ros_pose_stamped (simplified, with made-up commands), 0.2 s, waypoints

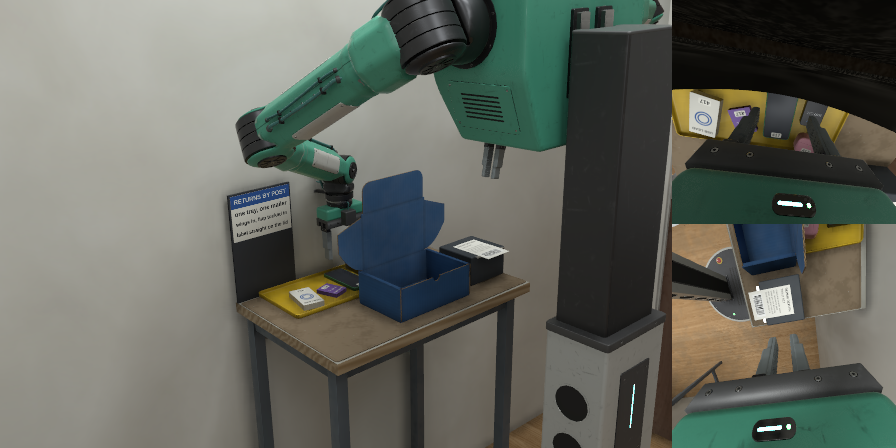R 384 -276 249, -1 21 -98, 100 0 -1, 18. L 578 47 78, 0 0 -100, 0 -100 0, 70. Base. Camera -746 1044 699, 76 -57 -32, -61 -79 -4
right_pose: {position: {x: 0.3836, y: -0.2764, z: 0.2491}, orientation: {x: -0.702, y: -0.704, z: -0.071, w: 0.078}}
right_gripper: {position: 0.0185}
left_pose: {position: {x: 0.5778, y: 0.0474, z: 0.0783}, orientation: {x: 1.000, y: -0.002, z: 0.001, w: 0.002}}
left_gripper: {position: 0.0700}
base: {forward: 0.0000, left: 0.0000, turn_left: 0.000}

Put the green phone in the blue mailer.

right_pose: {position: {x: 0.3840, y: -0.2769, z: 0.2489}, orientation: {x: -0.701, y: -0.705, z: -0.072, w: 0.078}}
left_pose: {position: {x: 0.5699, y: 0.0539, z: 0.0325}, orientation: {x: 1.000, y: -0.006, z: 0.002, w: 0.006}}
left_gripper: {position: 0.0670}
base: {forward: -0.0003, left: 0.0001, turn_left: 0.000}
